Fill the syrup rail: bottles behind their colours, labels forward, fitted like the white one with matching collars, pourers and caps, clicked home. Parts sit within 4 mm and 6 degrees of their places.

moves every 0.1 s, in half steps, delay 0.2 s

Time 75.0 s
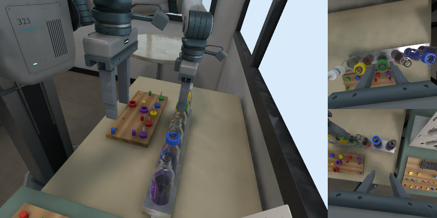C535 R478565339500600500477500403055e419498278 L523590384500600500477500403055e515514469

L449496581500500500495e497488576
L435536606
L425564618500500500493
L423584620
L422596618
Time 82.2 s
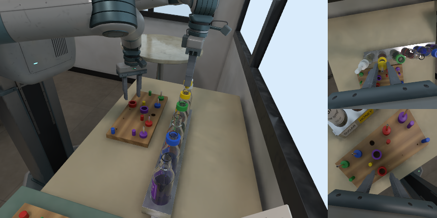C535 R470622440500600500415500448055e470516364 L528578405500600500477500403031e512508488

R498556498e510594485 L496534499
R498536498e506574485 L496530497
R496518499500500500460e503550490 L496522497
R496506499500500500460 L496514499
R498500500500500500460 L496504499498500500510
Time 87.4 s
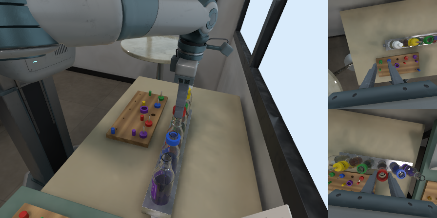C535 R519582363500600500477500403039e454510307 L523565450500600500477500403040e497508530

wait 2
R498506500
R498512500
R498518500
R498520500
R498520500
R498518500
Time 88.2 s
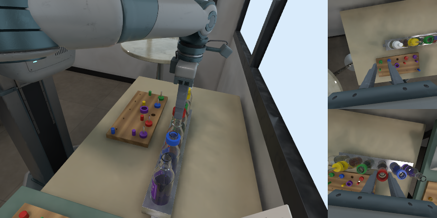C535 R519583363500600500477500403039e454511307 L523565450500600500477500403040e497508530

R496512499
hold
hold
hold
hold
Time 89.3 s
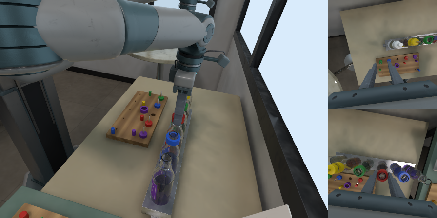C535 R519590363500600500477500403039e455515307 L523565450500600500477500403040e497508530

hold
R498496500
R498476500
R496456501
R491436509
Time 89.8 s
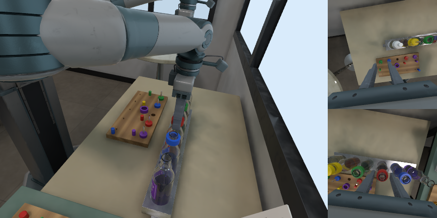C535 R519592363500600500477500403055e455516307 L523565450500600500477500403040e497508530

R479430519500502500500
R459452546500506500500e498466512
R436486575500508500500e504476517
R419522597500512500500e513490524
R409546610500514500500
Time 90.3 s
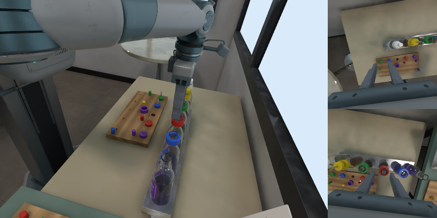C535 R516582366500600500476500403055e454510308 L523565450500600500477500403040e497508530

R407560617500514500500
R412568624502514500500
R422570630502516500500
R433570635502516500500
R446568642502516500500e551532607
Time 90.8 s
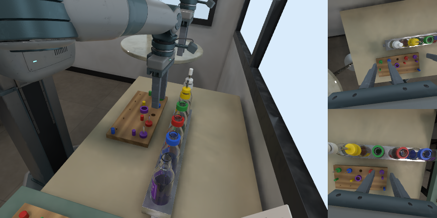C535 R500590387501600499468500405055e458510314 L523565450499600500477500403040e497508530

R456570643502516500500
R462574642502514500500
R466578634500514500500
R471580611500510500500
R478578580500508500500
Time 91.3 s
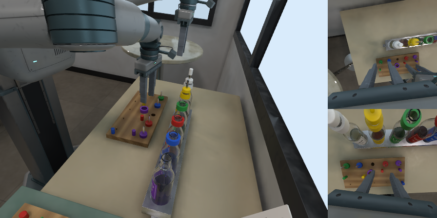C535 R490604414500600500458500409055e467516335 L523565450500600500477500403040e497508530

R487566547
R491550521
R495532507502502498500
R498518502
L496498499
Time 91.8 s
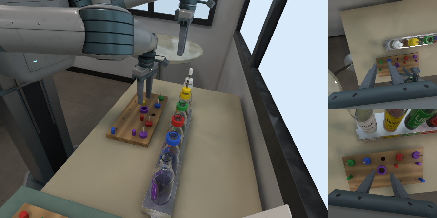C535 R486618429499600499453499412055e471526350 L523565450500600500477500403040e497508530

hold
hold
hold
R498524498
R500546498
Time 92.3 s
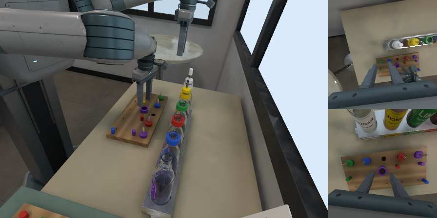C535 R486621430500600500452500412055e471528350 L523565450500600500477500403040e497508530

R500564498
R500562498
R498548498
R498528500500500500460
R498510500500500500460
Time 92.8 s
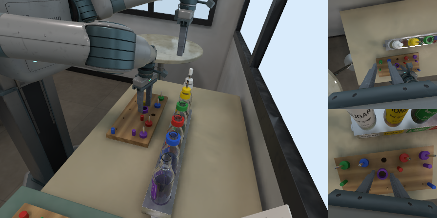C535 R487631429500600500452500412055e472533351 L523565450500600500477500403040e497508530

R498500500500500500460
R498498500500500500490
R498498500500500500490
R498498500500500500490
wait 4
R497476495
R498454486500498498500
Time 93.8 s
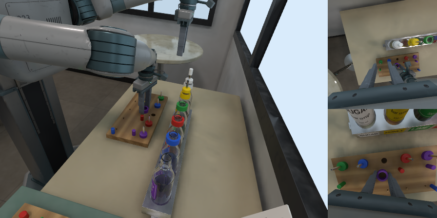C535 R487633430500600500452500412039e472535352 L523565450500600500477500403040e497508530

R505426454500496498500e491442452
R511410417500494500500 L494498497
R516402381500492500500 L481504495500504500500
R520404357500490502500 L465514491500510500500
R522410343500490502500 L439546487500524500500e501514504
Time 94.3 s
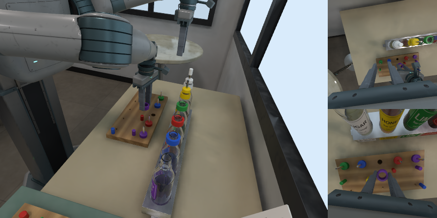C535 R488622422501600500454500411039e471528346 L522565450500600500477500403040e497508530

R521416337500488502500 L418580483500538500495
R523420336500488500500 L402608481500552500500
R523420336500488500500 L396624480500560500495
R523422334498488500500 L394632478500566500500
R523422334498488500500e423464393 L394636478500568500500e526558476
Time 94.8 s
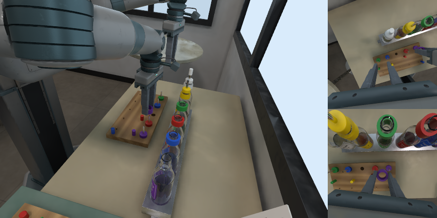C535 R493605392500600501461501408039e461517319 L510578447500600500457500410030e497512531

R523420334498488500500e422466403 L396638478500566502500e531560466
R521420333498488500500e420470411 L402636481498562502500e530566460
R521420333500488500500e423476420 L415624485498550502500
R523424334500488500500e426480428 L435608488498538502500
R525428332500488500500 L459580492
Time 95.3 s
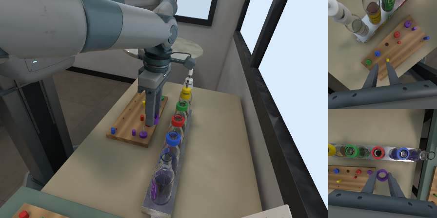C535 R499590360500600500469500405039e446510297 L491605443500600501423500437030e503523526

R527436336498490500500 L477556494500512500500
R528458357498492500500 L490534499
R529482387498494500500 L496520499
R523506427
R518520460
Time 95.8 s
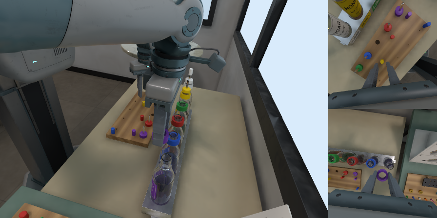C535 R505578329500600501476501403039e433507284 L484619441500600500415500447030e506532521

R511520483
R507516495
hold
hold
hold
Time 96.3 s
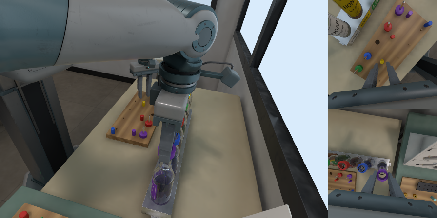C535 R508581322500600500477500403039e433510283 L484620441500600500415500448030e506533521

hold
hold
hold
hold
R498498502
L498500502
hold
hold
L498498500
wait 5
R498506500 L498520500
R500514500 L500542498
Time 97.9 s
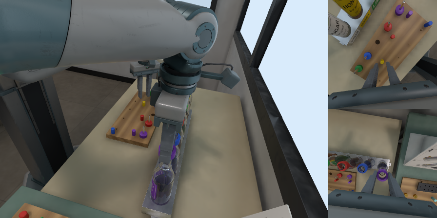C535 R509582322500600500477500403039e433511283 L485620442500600500415500448030e506533521

R500520500 L500558498
R500522500 L500558498
R498520500 L498544500
R498518502 L496526499500500500470
hold
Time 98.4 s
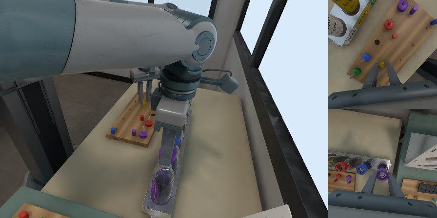C535 R509585322500600500477500403039e433512283 L485629441499600500415500448030e506538520

L498500500
R498502500
R498500500
hold
hold
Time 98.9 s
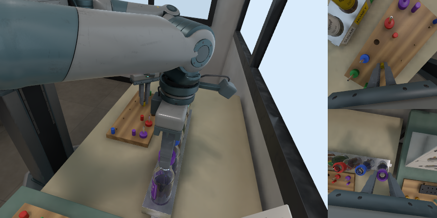C535 R509587322500600500477500403039e434513283 L485631441499600500415500448015e507540520

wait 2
R498512500 L503480496500498500500
R498524500 L510458489500494500500
R496532499e508512503 L526426476500484500500e508450487
R496528499 L542402460500476500500
R496518499 L559384446500466500500
R498508500500500500516 L568376436500460500500
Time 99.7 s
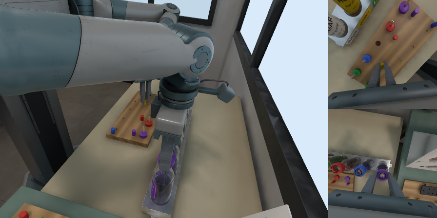C535 R509590322500600500477500403039e434515283 L486626440499600500416500445015e507537519

L573372432500456500500
R498496500 L576372429500454500500e513424443
R498474502 L578374429500452500500
R495450503 L580374427500452498500
R486428512 L580374427500452498500
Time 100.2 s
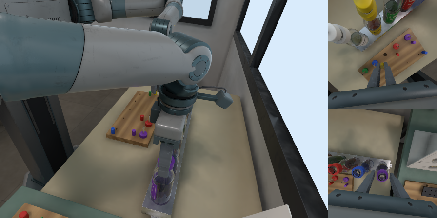C535 R509592322500600500477500403055e434515283 L500603428499600500433500425015e509523512

R474424524 L578374429500452498500
R451456553 L578374429498454498500
R431498583500500500496 L575378430498458498500e500436423
R426536612 L568390437498466498500
R433558634500500500497e535514525 L556410448500476500500
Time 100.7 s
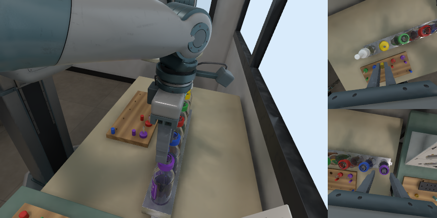C535 R506582326500600500477500403055e432509283 L516579415499600500461500408015e511510499

R449570650e558518545 L540448466500486500500
R462574660e575522564 L527486482
R471574664e585530578 L515508492
R475574664e589534590 L508512499
R477578662e589542596 L502508500
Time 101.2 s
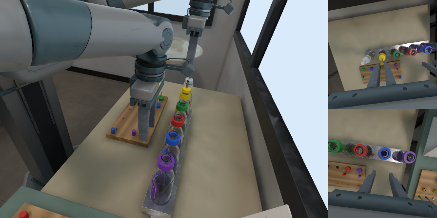C535 R495592350500600499477499403049e439511288 L527564405499600500476500403015e511501489

R479582653502500500497e584550600 L500502500498500498500
R481586625e570556587 L498500500
R486586593e552556569
R490572555
R494552527
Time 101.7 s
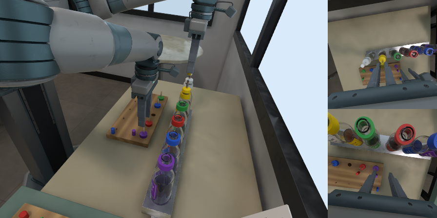C535 R490608380500600499477499403046e455518307 L528566405500600500477500403015e511502488

R497532510
R498520502
hold
hold
hold
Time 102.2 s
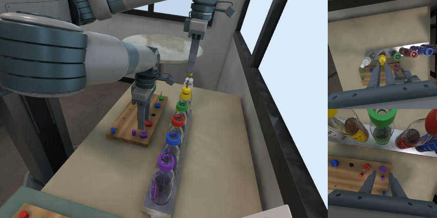C535 R489618387500600500477500403046e460525313 L528566405500600499477499403015e511503489

hold
hold
hold
L496498497
R496498497
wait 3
R498498500
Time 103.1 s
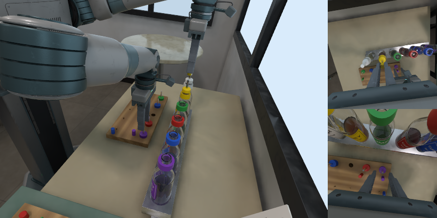C535 R489619387500600500477500403046e459525312 L528566405500600499477499403015e511503488

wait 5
R500528498 L496510499
R502556498 L496522499
R502580498 L498530500
R500582498 L498528498
R498560500 L498524500
R496534499500500498460 L496518499
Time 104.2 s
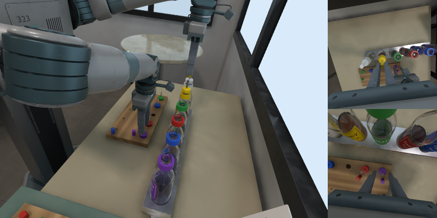C535 R490626387499600500477500403046e460530313 L528568405500600500477500403015e512504488

R496512499500500498460
R498502500500500498468
hold
hold
hold
